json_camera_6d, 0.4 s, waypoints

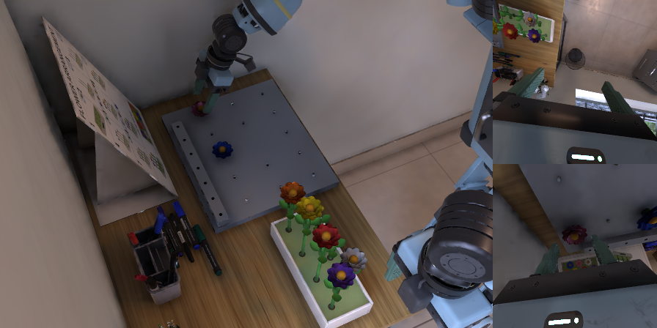R -114 -168 1470, -35 67 66, 41 74 -53, 61. L 225 192 735, 1 58 82, 42 74 -53, 110. Base. Camera 1178, -1 -58 -81
{"right": {"position": [-0.114, -0.168, 1.470], "rotation": [0.841, -0.080, 0.535, 0.409, 0.742, -0.532], "gripper": 0.061}, "left": {"position": [0.225, 0.192, 0.735], "rotation": [0.910, -0.342, 0.235, 0.415, 0.741, -0.528], "gripper": 0.110}, "base": [0.000, 0.000, 0.000]}

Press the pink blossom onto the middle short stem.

{"right": {"position": [-0.120, -0.148, 1.491], "rotation": [0.841, -0.081, 0.535, 0.409, 0.742, -0.531], "gripper": 0.064}, "left": {"position": [0.225, 0.192, 0.735], "rotation": [0.910, -0.342, 0.235, 0.415, 0.741, -0.528], "gripper": 0.110}, "base": [0.000, 0.000, 0.000]}
